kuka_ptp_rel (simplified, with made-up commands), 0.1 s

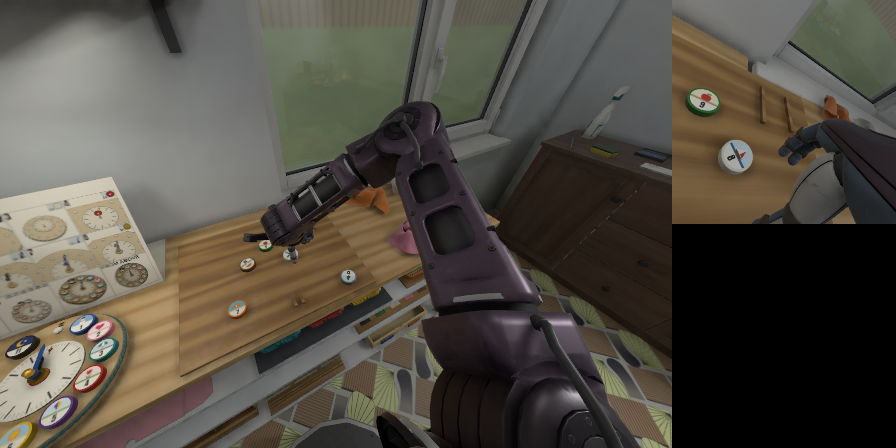R joints 112 28 -136 108 62 -67 123, 531 -153 93, 0 -1 -100, 83 -56 0, 62, tips 12 2 105, 20 77 105, 5 77 106, -8 34 55, -18 33 50. Torso joints 608. Base. Camera 124 -42 556, 64 -37 -67, -50 -87 0

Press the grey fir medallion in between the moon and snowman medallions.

PTP_REL {A1 -1.69, A2 6.21, A3 2.40, A4 2.08, A5 -3.78, A6 4.29, A7 -11.23}
